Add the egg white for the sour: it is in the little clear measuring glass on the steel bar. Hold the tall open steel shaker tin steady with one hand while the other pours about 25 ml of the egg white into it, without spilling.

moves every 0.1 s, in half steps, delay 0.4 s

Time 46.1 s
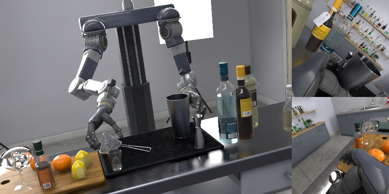C516 R452605514543564437417500444078t515500625i521593626m504593625r488594622l473595607e409585626 L528608568442526423420500561096t515513623i521395624m504393625r487393621l473399604e545612700

R497462505e498486490 L508468511
R499478504 L506480507
hold
hold
hold
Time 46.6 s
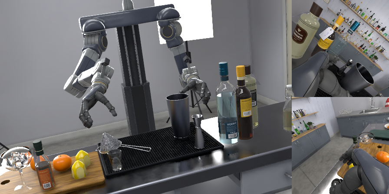C516 R450587517543564437418500443078t515500625i521593626m504593625r488594622l473595607e405581625 L534597577441526423421500561096t515513623i521395624m504393625r487393621l473399604e546612706

hold
hold
hold
hold
hold
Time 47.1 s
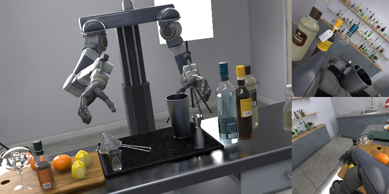C516 R449584518543564437418500443078t515500625i521593626m504593625r488594622l473595607e405580624 L535594578441526423421500561096t515513623i521395624m504393625r487393621l473399604e547612706

hold
hold
hold
hold
hold
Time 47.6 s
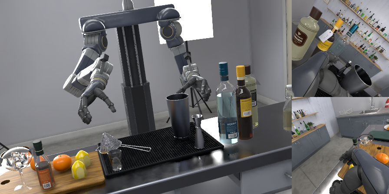C516 R449585518543564437418500443078t515500625i521593626m504593625r488594622l473595607e405580624 L535594578441526423421500561096t515513623i521395624m504393625r487393621l473399604e547612706

hold
hold
hold
hold
hold
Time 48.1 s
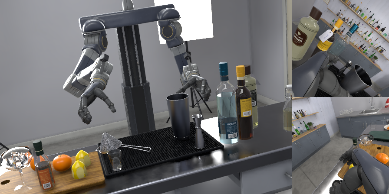C516 R449585518543564437418500443078t515500625i521593626m504593625r488594622l473595607e405580624 L535594578441526423421500561096t515513623i521395624m504393625r487393621l473399604e547612706

done
